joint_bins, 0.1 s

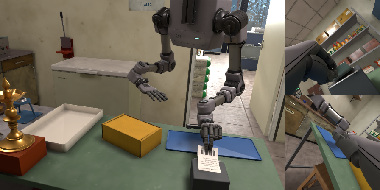R joints -30 7 130 65 -86 -76, 221 -103 73, 4 39 -92, 9 91 40, 30, tips 55 104 74, 30 143 97, 5 154 102, -20 144 97, -44 122 85. L joints -18 4 107 81 37 -79, 461 372 108, 70 51 -50, -41 -29 -86, 0, tips 15 -40 123, 21 -51 125, 5 -51 125, -12 -41 58, -27 -38 54. Torso joints 588. Base. Camera 1206 712 607, -69 -64 -35, -69 73 3

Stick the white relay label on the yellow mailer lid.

128 128 128 128 128 128 79 128 128 128 128 128 128 128 128 128 128 128 128 128 128 128 123 128 139 136 128 118 0 128 128 128 128 128 128 128 128 128 128 128 128 128 128 128 128 128 128 128
